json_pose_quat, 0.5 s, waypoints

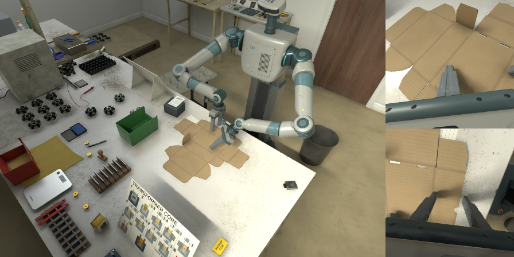R 453 -67 802, 6 1 -100, -100 -1 -6, 70. L 613 26 799, 46 -45 -77, -71 -71 -1, 0. Base. Camera 1480 620 2015, -53 -47 -71, -65 76 -1
{"right": {"position": [0.453, -0.067, 0.802], "rotation": [0.024, -0.709, 0.704, -0.019], "gripper": 0.070}, "left": {"position": [0.613, 0.026, 0.799], "rotation": [0.125, 0.868, -0.361, 0.317], "gripper": 0.000}, "base": [0.000, 0.000, 0.000]}

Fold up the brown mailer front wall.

{"right": {"position": [0.468, -0.066, 0.788], "rotation": [0.024, -0.708, 0.706, -0.019]}, "left": {"position": [0.610, 0.025, 0.778], "rotation": [0.123, 0.874, -0.361, 0.301]}}
